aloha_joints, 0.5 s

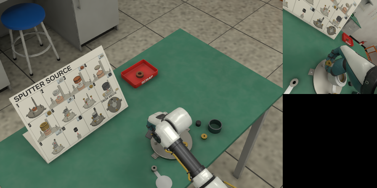R joints 25 20 84 13 -73 9, 567 -385 76, 0 0 -100, 98 -20 0, 16, tips 15 31 124, 24 62 125, 6 63 125, -10 42 56, -22 42 51. Torso joints 392. Base. Camera 35 178 1166, 50 -45 -74, -68 -73 -1
[0.444, 0.347, 1.473, 0.224, -1.270, 0.161, 0.17, 0.015, 0.031, 0.124, 0.024, 0.062, 0.125, 0.006, 0.063, 0.125, -0.010, 0.042, 0.056, -0.022, 0.042, 0.051, 0.392, 0.000, 0.000, 0.000]

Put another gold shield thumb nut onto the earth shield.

[0.441, 0.345, 1.461, 0.224, -1.254, 0.158, 0.02, 0.017, 0.046, 0.119, 0.023, 0.054, 0.122, 0.006, 0.055, 0.122, -0.010, 0.042, 0.056, -0.021, 0.041, 0.051, 0.392, 0.000, 0.000, 0.000]
